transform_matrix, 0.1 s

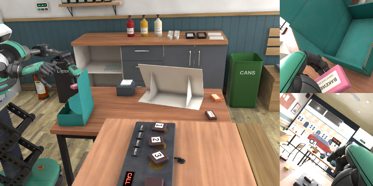R 532 -303 387, 68 12 -72, 71 12 70, 55, tips 15 -1 124, 15 94 125, 6 43 74, -10 40 66, -21 39 60. L 461 196 136, 0 0 -100, -78 62 0, 44, tips 15 -17 125, 23 -76 125, 6 -76 125, -10 -42 56, -22 -42 51. Base. Camera 1001 -1382 814, -6 90 -43, 100 5 -5
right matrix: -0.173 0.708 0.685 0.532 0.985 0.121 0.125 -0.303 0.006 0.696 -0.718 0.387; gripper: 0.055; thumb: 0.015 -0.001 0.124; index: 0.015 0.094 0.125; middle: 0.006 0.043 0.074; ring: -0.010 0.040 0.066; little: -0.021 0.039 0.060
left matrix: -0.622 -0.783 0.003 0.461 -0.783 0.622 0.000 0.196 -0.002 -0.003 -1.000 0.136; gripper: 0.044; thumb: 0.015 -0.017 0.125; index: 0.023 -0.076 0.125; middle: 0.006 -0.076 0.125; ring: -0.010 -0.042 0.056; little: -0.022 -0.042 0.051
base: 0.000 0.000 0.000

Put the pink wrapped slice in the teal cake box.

right matrix: -0.173 0.708 0.684 0.532 0.985 0.120 0.125 -0.304 0.006 0.696 -0.718 0.387; gripper: 0.054; ring: -0.011 0.040 0.066; little: -0.021 0.040 0.059
left matrix: -0.529 -0.849 0.003 0.450 -0.849 0.529 0.000 0.175 -0.002 -0.002 -1.000 0.141; gripper: 0.029; thumb: 0.016 -0.028 0.123; index: 0.023 -0.070 0.124; middle: 0.006 -0.070 0.123; ring: -0.011 -0.042 0.056; little: -0.021 -0.041 0.052
